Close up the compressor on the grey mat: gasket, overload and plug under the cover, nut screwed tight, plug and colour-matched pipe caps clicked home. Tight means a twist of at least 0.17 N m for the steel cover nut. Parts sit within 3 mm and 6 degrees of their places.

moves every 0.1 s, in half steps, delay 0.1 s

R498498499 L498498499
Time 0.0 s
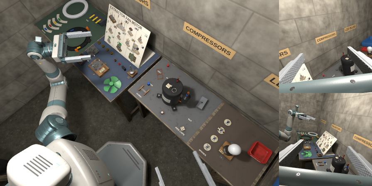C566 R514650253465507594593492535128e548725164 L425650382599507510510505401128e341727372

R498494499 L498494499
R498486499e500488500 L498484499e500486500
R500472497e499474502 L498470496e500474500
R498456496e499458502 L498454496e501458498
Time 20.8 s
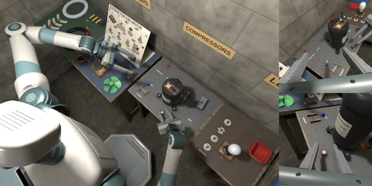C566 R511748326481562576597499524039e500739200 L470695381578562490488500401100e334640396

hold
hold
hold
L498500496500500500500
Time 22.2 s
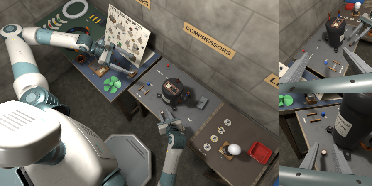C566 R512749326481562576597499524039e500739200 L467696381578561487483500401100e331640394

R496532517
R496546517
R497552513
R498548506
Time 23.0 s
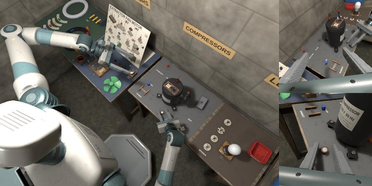C566 R511761330481562576597500525039e497740200 L467696381578561487483500401100e331640394

hold
hold
R500500497502500501461
hold
hold
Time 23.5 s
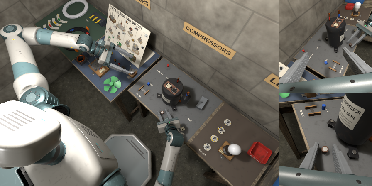C566 R511761330481562576597500524028e497740200 L467696382578561487483500401100e331640394

hold
R500498497
R500490497
R500476497500498500500
R500442497500492500500
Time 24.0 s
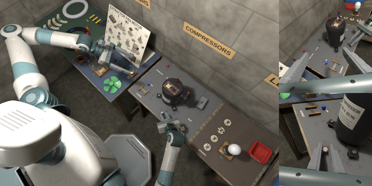C566 R511760330481562576597500525019e497740200 L467696382578561487483500401100e331640394

R501412496502486501500e554490523
R505386494502480501500e576482531
R508374491502478501500e588476536
R511368491503476500500e598468542
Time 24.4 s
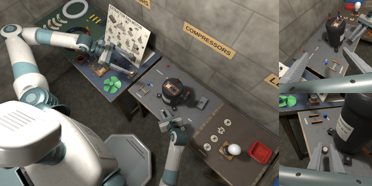C566 R511747329475561575595500532019e503739203 L467696381578561487483500401100e331640394

R512368492503476500500e601464548
R518368497502478501500e602458559
R523370504502480501500
R531376519500482500500
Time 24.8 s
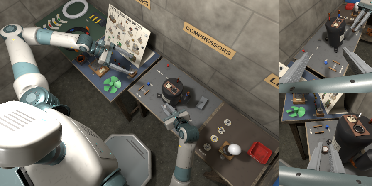C566 R514725329465560572590500544019e520733210 L467696381578561487483500401100e331640394

R537382534500482500500
R542394555500484500500
R545406568498486499500e569434613
R544424572498490499500e553440607
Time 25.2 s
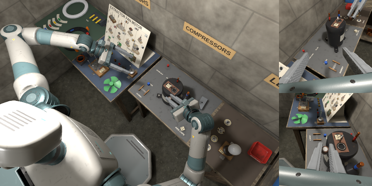C566 R520706335458561568585500552019e536723224 L467696381578561487483500401100e331640394

R539442568498494499500
R529462552498496499500
R521474534
R513486516
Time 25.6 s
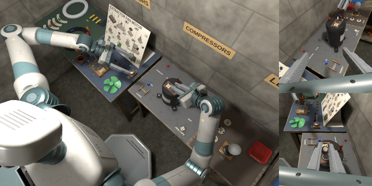C566 R526697346456562565583500556019e544714240 L467696382578561487483500401100e330640393

hold
hold
hold
R498510499
R497522497
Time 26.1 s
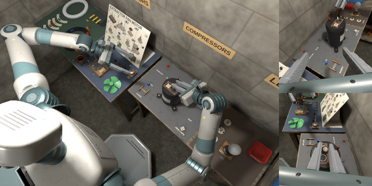C566 R527696348456562565583500556019e545712243 L467696381578561487483500401100e330640393

R497544497
R498558496
R500558497
R501548496e477524483
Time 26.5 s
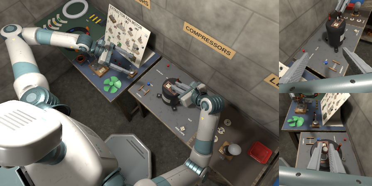C566 R527702348456562565583500556019e543715240 L467696382578561487483500401100e330640393

R500534497
R500526497
R500518497
R500514497
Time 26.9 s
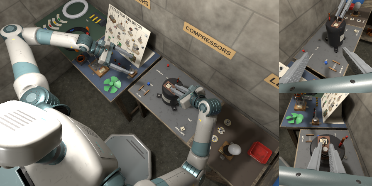C566 R527709348456562565583500556019e540718238 L467696381578561487483500401100e330640393

hold
R500504497
hold
hold
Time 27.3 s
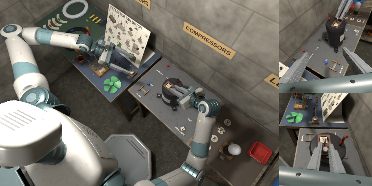C566 R527711348456562565583500556019e539719237 L467696381578561487483500401100e331640393

R500500497500500500521
hold
hold
hold
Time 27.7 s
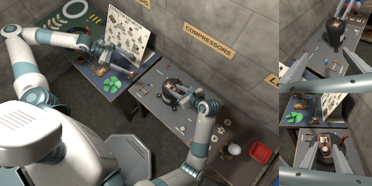C566 R527711348456562565583500556040e539719237 L467696382578561487483500401100e331640393

R500492497
R500482497
R501464493
R503444487
R509436468500502500500
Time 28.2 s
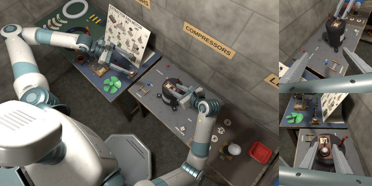C566 R527708348456562565583500556040e541717238 L467696381578561487483500401100e330640393

R514442444500504500500
R521468418500508500500e514500441
R528498397502510501500e499516409
R530534389502512501500e481530384
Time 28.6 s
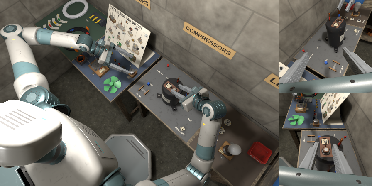C566 R529700341458562566584500554040e544715234 L467696382578561487483500401100e330640393

R531562390502512501500e466536368
R528586397500514500500e450538368
R526600409500516500500e436538371
R524612417498518499500e427536379
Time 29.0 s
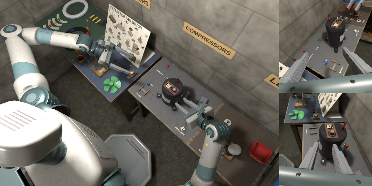C566 R535711321463561570588500547040e537722208 L467695381578561487483500401100e330640393

R523616425498520499500e419532388
R523620430498520499500e413528399
R522622432500522500500e411524407
R521616436500520500500e413520420
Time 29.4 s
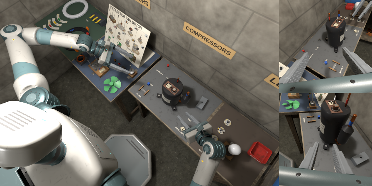C566 R538727310470562573592500538040e526727194 L467695381578561487483500401100e331640393

R518602442498520499500e421516435
R515580452498516499500
R510556467498512499500
R505534478
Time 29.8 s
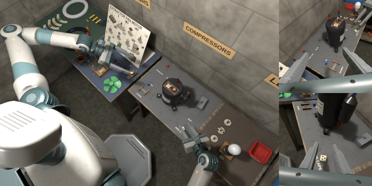C566 R541745301478562576596500528040e513729181 L467695381578561487483500401100e331640394

hold
hold
R500500497
hold
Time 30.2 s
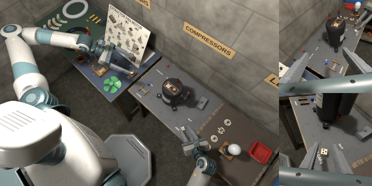C566 R542750298481562576597500525040e510730178 L467696381578561487483500401100e331640394

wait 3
R498498499
hold
hold
R498504506
R497514513
R494532519
R495548522
